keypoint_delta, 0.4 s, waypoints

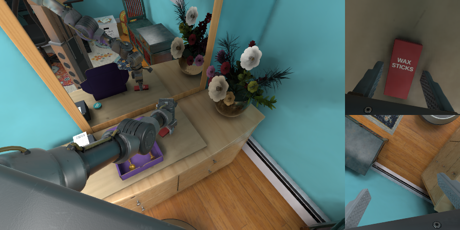R 580 354 95, 0 100 0, -96 0 28, 110. L -33 811 537, -2 100 6, 72 5 -69, 62. Base. Head 16 52. Camera 1583, 0 79 62, 100 0 0

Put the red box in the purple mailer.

R500500500 L500509499501500501501500501 B500500500
